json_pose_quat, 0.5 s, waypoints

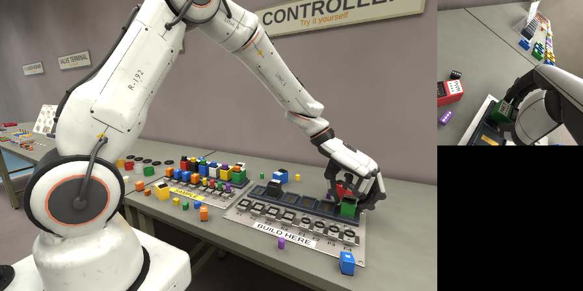R 575 -375 811, 0 -1 -100, -1 -100 1, 40, tips 21 35 176, 34 96 178, 9 96 177, -15 60 81, -31 58 73. Base. Camera -85 -353 1150, 82 51 -28, 52 -85 -4
{"arm": {"position": [0.575, -0.375, 0.811], "rotation": [0.005, 1.000, -0.007, 0.000], "gripper": 0.040, "thumb": [0.021, 0.035, 0.176], "index": [0.034, 0.096, 0.178], "middle": [0.009, 0.096, 0.177], "ring": [-0.015, 0.060, 0.081], "little": [-0.031, 0.058, 0.073]}, "base": [0.000, 0.000, 0.000]}

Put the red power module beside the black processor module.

{"arm": {"position": [0.590, -0.373, 0.853], "rotation": [0.003, 0.991, 0.136, 0.003], "gripper": 0.077, "thumb": [0.021, 0.017, 0.176], "index": [0.034, 0.116, 0.178], "middle": [0.009, 0.116, 0.177], "ring": [-0.015, 0.058, 0.090], "little": [-0.030, 0.056, 0.084]}}
